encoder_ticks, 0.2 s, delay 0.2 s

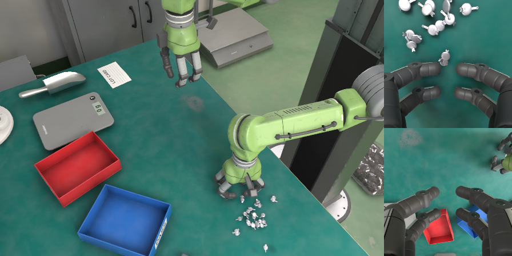R joints -13 -26 89 55 107 162 31, 453 -110 279, 0 0 -100, 0 100 0, 22, tips 18 -19 147, 18 19 146, -18 19 147, -18 -19 147. L joints -17 -18 34 71 147 105 -36, 399 101 -1, 0 0 -100, 94 -34 0, 18, tips 18 17 131, 18 -17 131, -18 -17 131, -18 17 130. Torso joints 780. Camera 751 452 834, -33 -56 -76, -86 50 0
1897,1757,3057,2672,3269,3895,2396,22,18,-19,147,18,19,146,-18,19,147,-18,-19,147,1857,1846,2431,2855,3720,3243,1634,18,18,17,131,18,-17,131,-18,-17,131,-18,17,130,780

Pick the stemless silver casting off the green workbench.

1897,1758,3056,2671,3269,3894,2396,22,18,-19,146,18,19,147,-18,20,147,-18,-20,147,1867,1833,2431,2864,3722,3238,1627,18,18,17,131,18,-17,131,-18,-17,131,-18,16,130,780
